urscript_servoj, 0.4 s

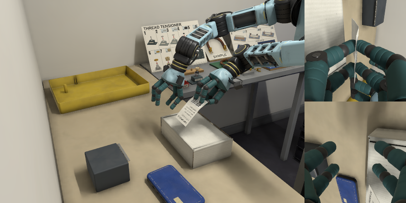R joints 66 46 -74 88 -124 68 43, 614 -238 146, 44 1 -90, -90 -1 -44, 50, tips 18 -33 131, 19 33 131, -19 34 131, -19 -32 131. L joints 85 -11 -109 82 -147 84 108, 518 -130 184, 81 2 -59, 59 1 81, 0, tips 19 6 130, 19 -4 130, -19 -5 130, -19 5 130. Torso joints 806. Base. Camera 982 588 607, -32 -83 -45, -93 38 -3
servoj([1.1490, 0.8014, -1.2913, 1.5439, -2.1711, 1.1846, 0.7585]) # right
rq_move(141) # right
set_thumb([0.018, -0.033, 0.131]) # right
set_index([0.019, 0.033, 0.131]) # right
set_middle([-0.019, 0.034, 0.131]) # right
set_ring([-0.019, -0.032, 0.131]) # right
servoj([1.4800, -0.1929, -1.8992, 1.4372, -2.5681, 1.4658, 1.8858]) # left
rq_move(255) # left
set_thumb([0.019, 0.006, 0.130]) # left
set_index([0.019, -0.004, 0.130]) # left
set_middle([-0.019, -0.005, 0.130]) # left
set_ring([-0.019, 0.005, 0.130]) # left
set_torso([0.806])
set_base([0.000, 0.000, 0.0000])

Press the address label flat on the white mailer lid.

servoj([1.1495, 0.7015, -1.3109, 1.5210, -2.2205, 1.2092, 0.8260]) # right
rq_move(142) # right
set_thumb([0.018, -0.032, 0.131]) # right
set_middle([-0.019, 0.033, 0.131]) # right
servoj([1.4157, -0.2208, -1.9506, 1.3844, -2.6149, 1.4403, 1.9340]) # left
set_thumb([0.018, -0.012, 0.119]) # left
set_index([0.018, 0.026, 0.109]) # left
set_middle([-0.020, 0.024, 0.109]) # left
set_ring([-0.020, -0.025, 0.107]) # left
set_base([0.000, 0.000, -0.0002])
